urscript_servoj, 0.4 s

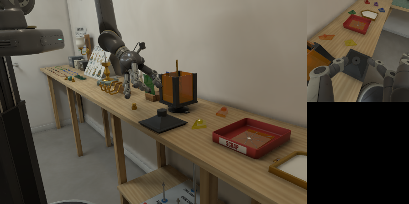R joints -50 49 -16 134 -127 43 -92, 516 77 161, 62 -40 -67, -52 -85 2, 56, tips 0 -40 176, 30 123 159, 0 39 178, -30 125 157. Torso joints 923. Base. Camera 565 -871 382, -5 96 -29, 100 3 -6
servoj([-0.8791, 0.8589, -0.2879, 2.3446, -2.2206, 0.7505, -1.6140])
rq_move(162)
set_thumb([0.000, -0.040, 0.176])
set_index([0.030, 0.123, 0.159])
set_middle([0.000, 0.039, 0.178])
set_ring([-0.030, 0.125, 0.157])
set_torso([0.923])
set_base([0.000, 0.000, 0.0000])

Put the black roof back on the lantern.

servoj([-0.9278, 1.0941, -0.2767, 2.3275, -2.4864, 1.0150, -1.4082])
rq_move(161)
set_thumb([0.000, -0.041, 0.175])
set_index([0.030, 0.125, 0.156])
set_ring([-0.030, 0.124, 0.157])
